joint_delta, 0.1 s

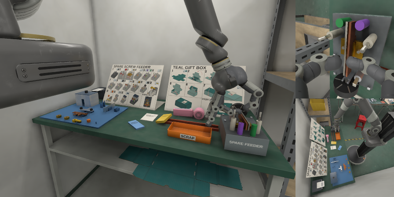R joints 26 47 -9 105 -59 23 -83, 517 -421 927, 4 -47 -88, -7 88 -47, 6, tips 0 -17 158, 30 122 160, 0 13 160, -30 125 157. Torso joints 870. Base. Camera -99 -325 1130, 87 40 -27, 42 -91 -1

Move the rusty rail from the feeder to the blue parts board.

R500500500500500500500498t500499500i500503497m500499500r500500501 B500500500
